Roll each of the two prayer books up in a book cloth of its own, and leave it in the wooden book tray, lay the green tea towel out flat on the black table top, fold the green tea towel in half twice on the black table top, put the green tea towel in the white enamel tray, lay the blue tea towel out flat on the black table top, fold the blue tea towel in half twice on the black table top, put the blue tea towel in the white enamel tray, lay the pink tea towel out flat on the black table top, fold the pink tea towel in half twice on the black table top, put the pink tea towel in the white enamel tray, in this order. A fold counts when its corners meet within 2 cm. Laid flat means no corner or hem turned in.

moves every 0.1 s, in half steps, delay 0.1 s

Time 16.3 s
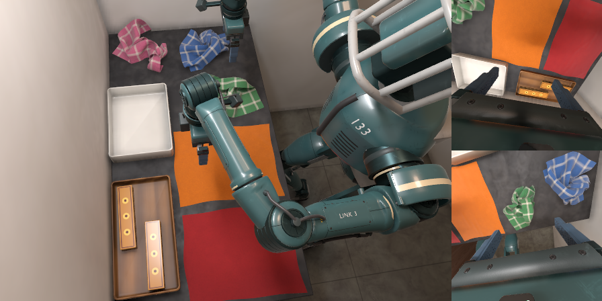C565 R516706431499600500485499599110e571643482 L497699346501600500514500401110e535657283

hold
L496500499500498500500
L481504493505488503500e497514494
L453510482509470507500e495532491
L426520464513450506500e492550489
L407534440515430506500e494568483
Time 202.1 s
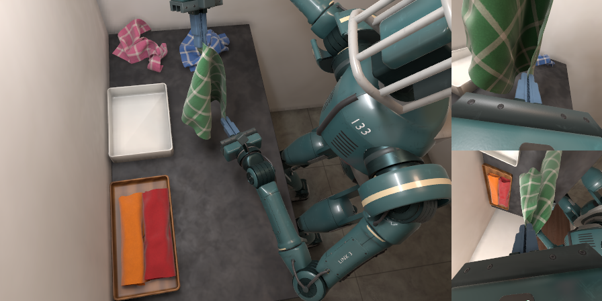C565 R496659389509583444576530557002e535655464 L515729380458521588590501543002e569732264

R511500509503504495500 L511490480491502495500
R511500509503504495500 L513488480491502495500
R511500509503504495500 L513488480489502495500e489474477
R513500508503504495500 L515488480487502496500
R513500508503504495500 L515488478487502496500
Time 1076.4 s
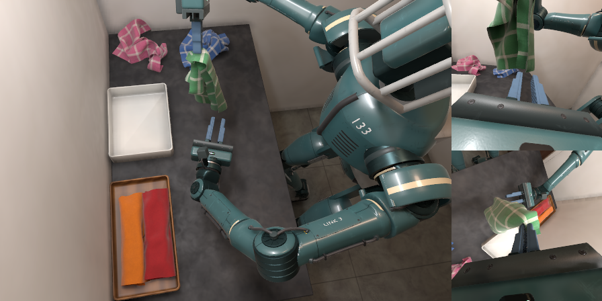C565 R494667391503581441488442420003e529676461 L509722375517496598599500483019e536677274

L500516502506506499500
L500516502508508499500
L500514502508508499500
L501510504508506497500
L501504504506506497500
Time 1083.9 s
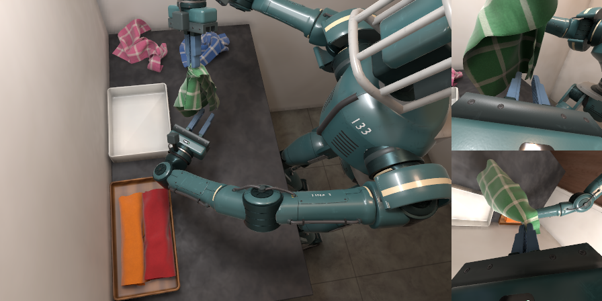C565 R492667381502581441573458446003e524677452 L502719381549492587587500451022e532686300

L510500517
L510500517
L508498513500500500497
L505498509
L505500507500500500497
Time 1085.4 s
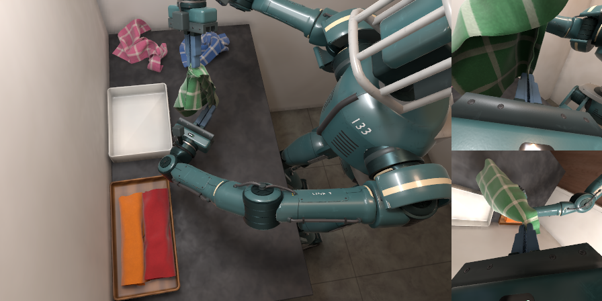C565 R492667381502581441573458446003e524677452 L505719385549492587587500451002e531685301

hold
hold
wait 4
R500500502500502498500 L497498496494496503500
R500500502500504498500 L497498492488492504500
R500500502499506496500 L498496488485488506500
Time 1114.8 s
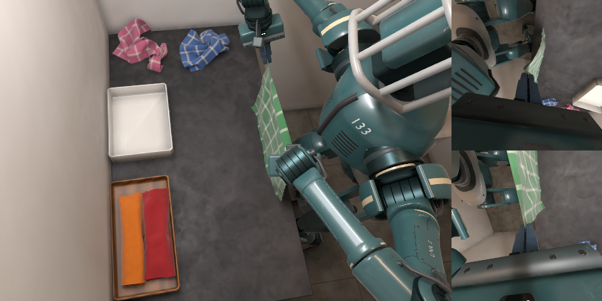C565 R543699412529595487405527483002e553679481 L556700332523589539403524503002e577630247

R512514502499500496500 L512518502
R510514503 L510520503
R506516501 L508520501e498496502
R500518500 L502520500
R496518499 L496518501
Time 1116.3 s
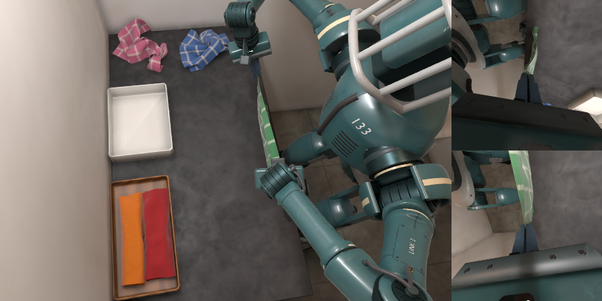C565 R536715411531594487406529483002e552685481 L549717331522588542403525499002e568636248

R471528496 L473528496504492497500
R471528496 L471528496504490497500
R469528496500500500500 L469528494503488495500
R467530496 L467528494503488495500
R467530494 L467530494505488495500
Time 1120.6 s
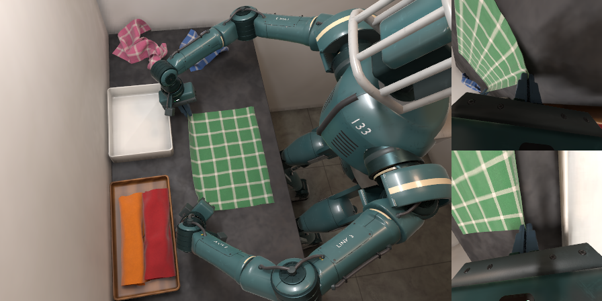C565 R484761403529596494405527484009e528703450 L497761322511581558438551440004e544674259

L498498498
R496496499500500500506 L498498498500500500504
hold
R498496500 L498498498
R497496505 L497496494498500500500
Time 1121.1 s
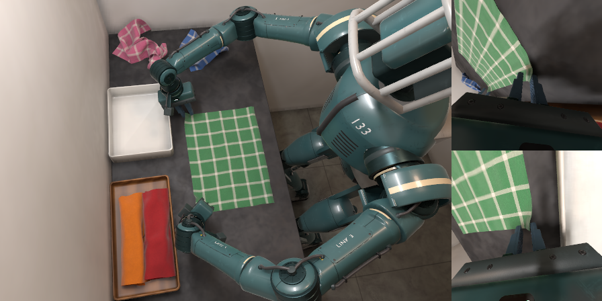C565 R483760403529596494405528484017e528703450 L496761322511581558438551440016e544674259

R495496507 L497496490
R495496511 L496498486498502502500
R496494515500500500503 L496496484498502502500
R496494517 L498494482496502503500
R496492515 L500494484497502505503
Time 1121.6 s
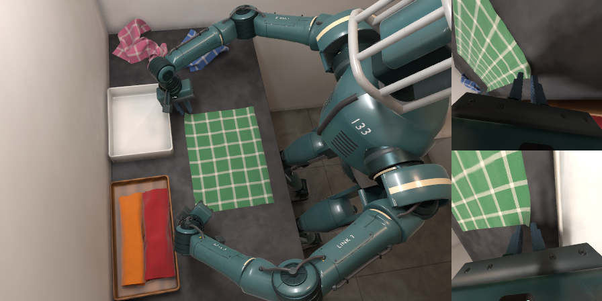C565 R482758406529596493405527484020e528702451 L495760318510582556436549440016e544672258

R495492511 L500494486497502505500
R497490508 L500492488495502505500
R499486508500502502500 L501488492493504505500
R501480508501504504500 L503482494493506507500
R503476506501504504500 L503478494491508509500
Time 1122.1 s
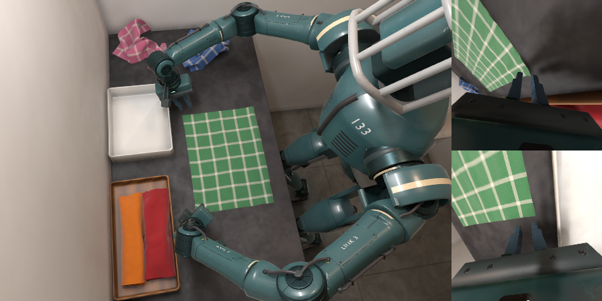C565 R481756408528596493405527485020e529700453 L496758315508585552433543440019e546668256

R503474504501506506503 L503474494487510510504
R503474504501508506500 L503474494485512510500
R505478505501510506500 L503478495487514508505
R506484503503510506500 L502482498487514508500e502484502
R508490501503510506500 L502488500489516510500
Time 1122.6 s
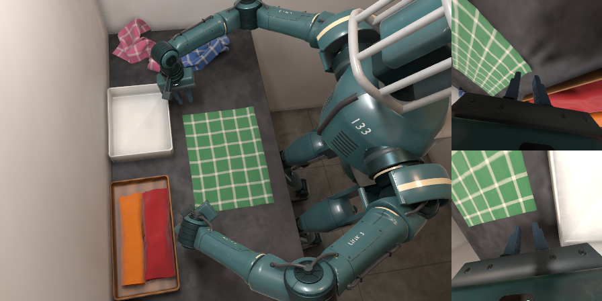C565 R482749410522597493403521493023e531698458 L496751314505591541423530443025e547659257

R510496499501510504500 L500492502491518509500
R514500498500514502503 L499496506491520509500
R520500497502516502500 L497496510489520510500
R525498494505516503500 L496496513489522510503
R529498492505518503500 L496496515491526509500e491504511
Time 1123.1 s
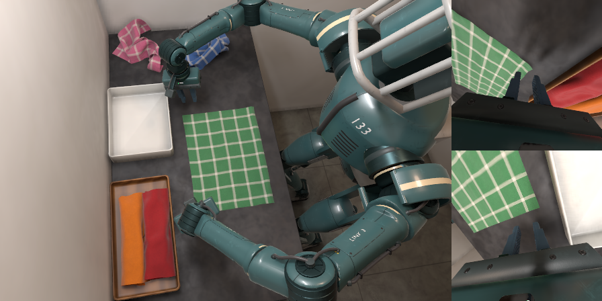C565 R486748409517598492402518505026e534698462 L496749315503595531412518456025e545656261

R531500490502520502500 L496498519491528509504e491512509
R535500489502522502500 L495498521491528509500
R539500489502524502503 L495496525491530509500
R541500488502524500500 L495496525491532509500
R541500486502524500504 L493498525493532507500
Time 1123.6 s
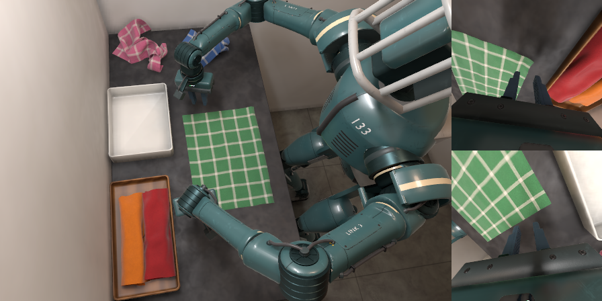C565 R496748406513599492405515526029e539699466 L495749321502597523402507481029e542657266

R540500484504524501500 L493498525493532507500
R542498484504526501500e510494511 L496498527493532507503
R542498484502526500500 L496498529493534507500
R540500484502524500500 L494500527493534505500
R540500482502524500500 L494500527495532505500
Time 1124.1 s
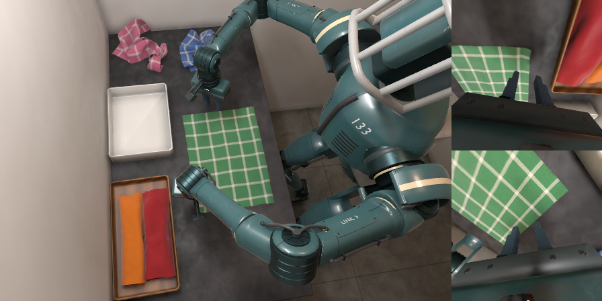C565 R508748402510599492414513550031e542699469 L493748329502599514401500515032e538657274

R538500481502522502503 L496500527495530505500
R534500483502522502500 L497498525495530505500
R532500483502522500500 L497500525497530505500
R532502482502522500500 L495502525497530505500
R531504478502520502500 L495504525496530503503
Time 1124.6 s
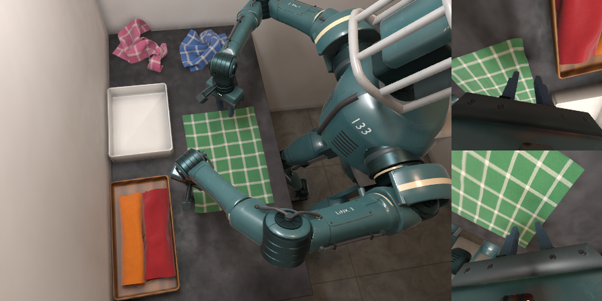C565 R517748398508599492425511566034e543700470 L492748335502599510408497540032e536658280

R531504476504520501500 L498506527496530503500
R532506471504522501500 L498506527496532503500
R532508469502524502500 L496508527496532503500
R532510469502524502500 L496510529496532503500
R534512469504524501500 L496512531498534502500
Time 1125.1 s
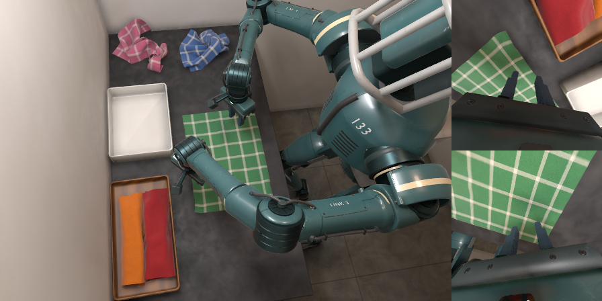C565 R526750390504600494442507581034e541705465 L491750343502600506427497568035e533662288

R534512467504522501503 L496512531498534502500
R532512465502522502500 L498514529496532503500
R532512465502522502500 L498514529496532503500
R532512467502522502500 L496514529498532502500
R530514468502520502500 L496514527498530500503
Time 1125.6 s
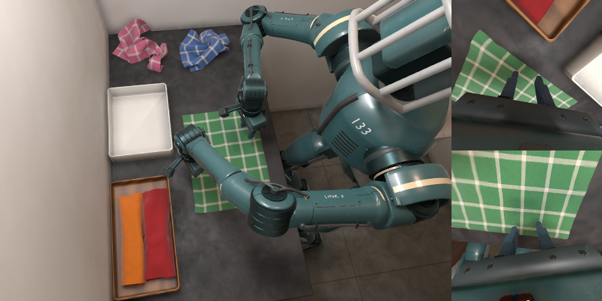C565 R534753381501600496459504591037e537712456 L490753350501600503449498586035e532667296

R528514468502520502500 L498512527498528500500
R524512470502518502500 L500512526498526500500
R523510473502516502500e487512467 L497512523498524502500
R521510477502516502500e484502470 L497512519498520502500
R519510479502514502500e484500474 L498510516498518500500
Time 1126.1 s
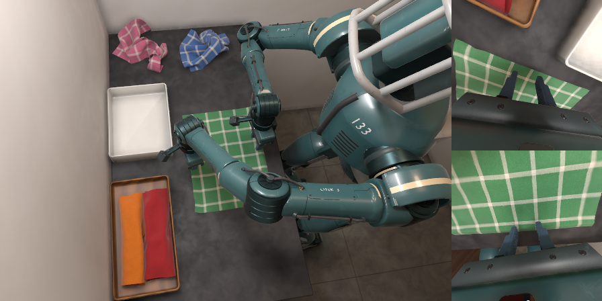C565 R542757373499600499477501597037e534717446 L489757358501600501474499596038e531671303

R516508484500510502500e489498477 L498508514500516500500
R512506486500508500500e490498483 L500506512500514500500
R509504491500506500500e492498487 L499504508500508500500
hold
L500500502500500500500
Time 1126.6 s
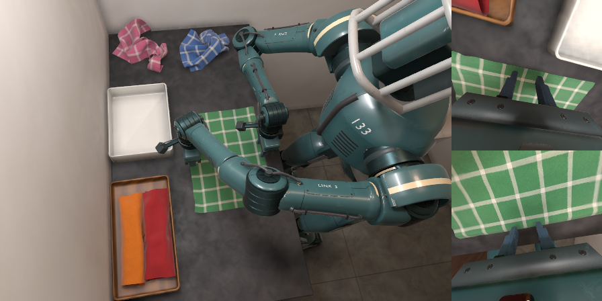C565 R545758370498600500484500599037e532717442 L489759360501600501483500599038e531673306

hold
hold
R500502500 L500502498
R500506500 L502506498
R500508500 L502510498
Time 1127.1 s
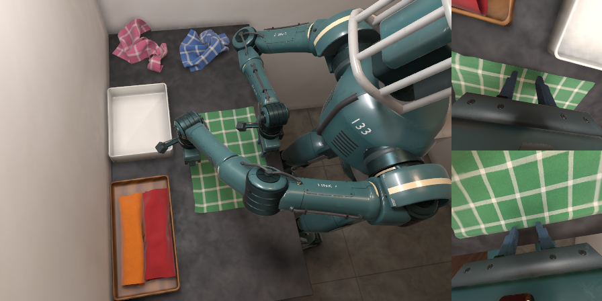C565 R545759370498600499484500599037e532717442 L489759360501600500483500599038e531674306

R498510500 L502512500
R498512500 L502514498
R500512502502500498500 L502514498
R500510502 L502514498
R500510500 L502512498
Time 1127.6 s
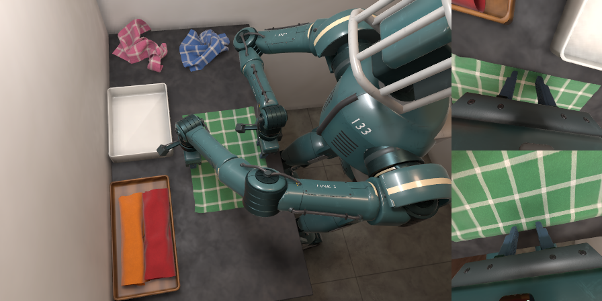C565 R544762370499600500484500599037e533718443 L490763360501600500483500599038e531676306

R500508500 L502510500
R500506500 L502506500
hold
L500502500498500500500
L500500500
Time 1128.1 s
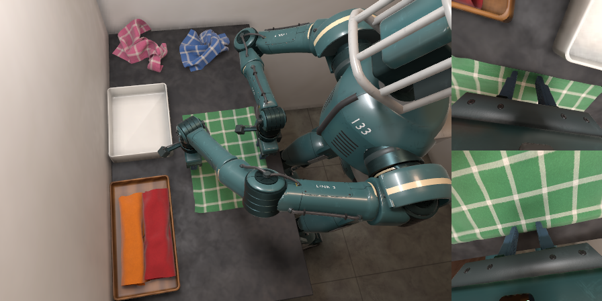C565 R544763370499600500484500599037e533718443 L490764360501600500483500599038e531677306

hold
L500500500
R500502500 L500504500
R500506500 L500506500
R500508500 L500508500
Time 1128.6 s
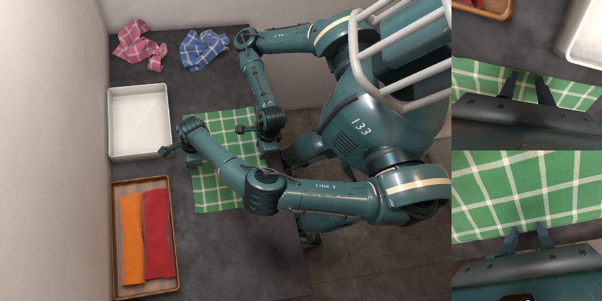C565 R544764370499600500484500599037e534719443 L490765360501600500483501599038e531677306

R500506500 L500508500
R500506500 L500508500
R500506500 L500508500
hold
L502508500500500500500
hold
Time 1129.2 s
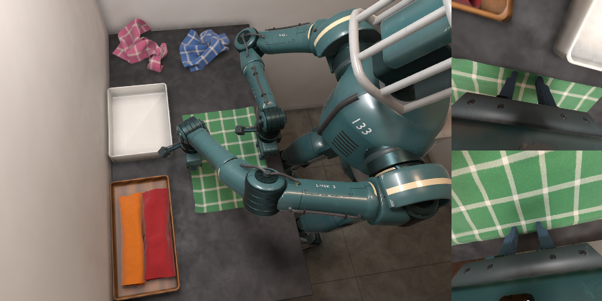C565 R544764370499600500484500599037e534719443 L490766360501600500483500599038e531677306

hold
hold
hold
L500508500502500500500
hold
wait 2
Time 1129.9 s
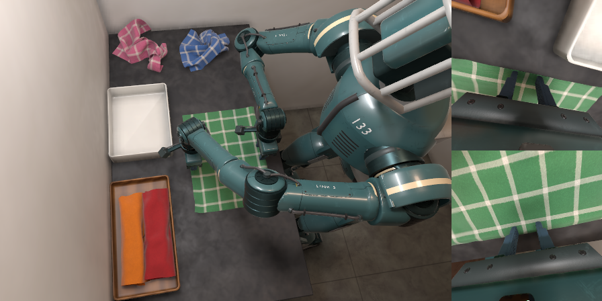C565 R544764370499600500484500599037e534719443 L490765360500600501483499599038e531677306

L502504500
L502500500
L502498500
L500496500
L498496502
hold
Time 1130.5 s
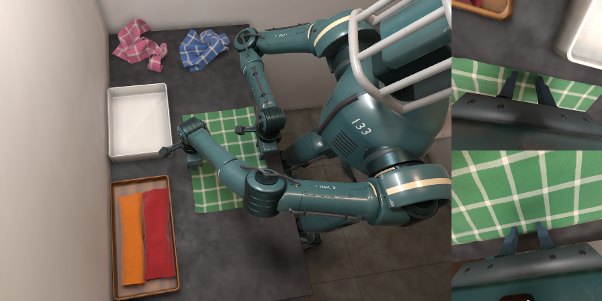C565 R544764370499600500484500599037e534719443 L490765360500600501483499599038e531677306

L500498502
L500500502
hold
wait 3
L500504500
L500508500
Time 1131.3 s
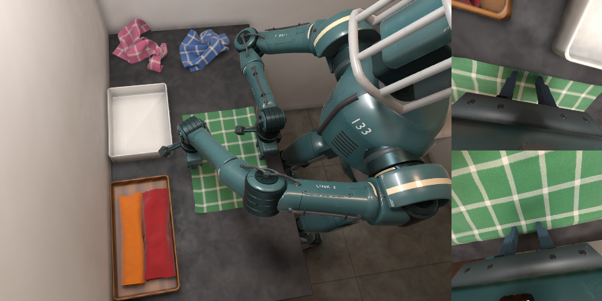C565 R544764370499600500484500599037e534719443 L490765360501600501483499599038e531677306

L500510500
L500508500
L500510500
hold
L500508500
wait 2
R500506500500500500496 L500508500500500500494
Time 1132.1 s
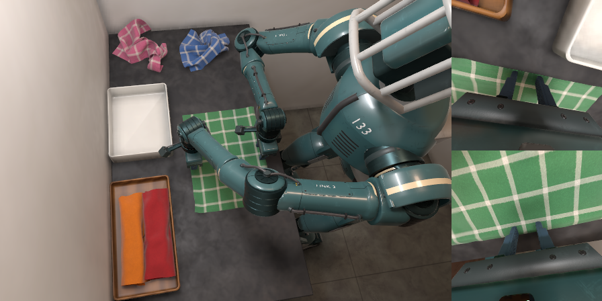C565 R544764370499600500484500599037e534719443 L490766360500600500483500599038e531677306

hold
hold
hold
R500506500500500498494 L500508500502502500495
hold
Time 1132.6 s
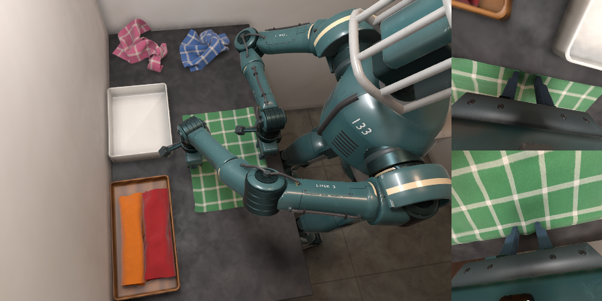C565 R544764370499600500484500599027e534719443 L490765360500600501484499599028e531677306

L502508500500500498500
hold
R500506502500500500495 L502508500500500500495
hold
hold
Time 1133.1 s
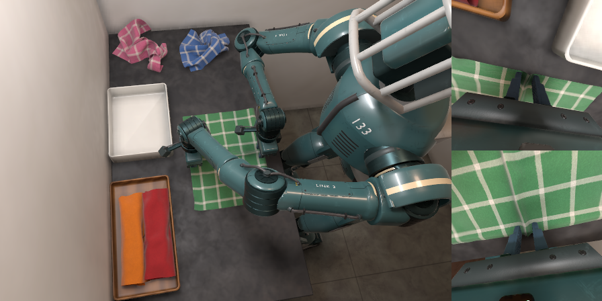C565 R544764370499600500484500599023e534719443 L490766360500600500483500599023e531677306

hold
R500506500500500500495 L500508500500500498495
hold
hold
hold
R500506500500500500494 L502508500502500500494
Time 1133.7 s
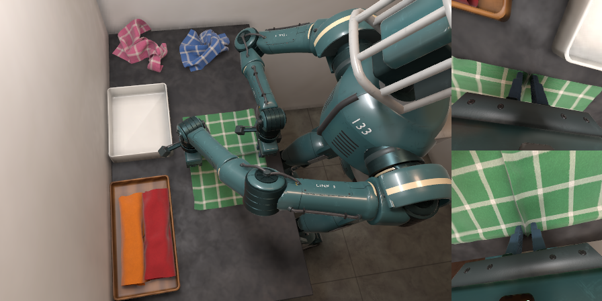C565 R544764370499600500484500599014e534719443 L490766361501600500483500599015e531678307

hold
hold
hold
R500506500500500498494 L502510498500500500494
R500506500500500498494 L502508498500500500494
